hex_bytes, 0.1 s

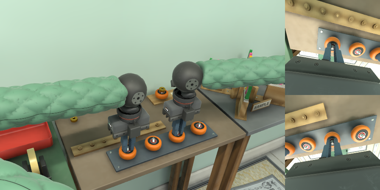R 151 621 689, 0 100 1, 89 0 45, 11. L -10 621 608, 0 100 1, 89 0 45, 11. Camera 667, 3 57 82, 100 -6 0

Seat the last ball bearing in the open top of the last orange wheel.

8008007BD800800800E6C8048037B4800800800E6C
